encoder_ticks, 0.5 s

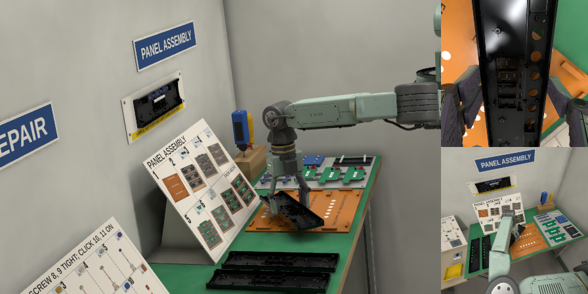R joints -95 106 92 111 75 83 32, 585 292 52, 0 0 -100, 72 69 0, 73. Torso joints 599. Base. Camera -59 1842 694, 45 -85 -27, -89 -44 -13
963,3257,3090,3310,2905,2990,2412,73,599,0,0,2048

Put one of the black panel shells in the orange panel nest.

1064,3238,3088,3294,2920,3001,2572,68,599,0,0,2048
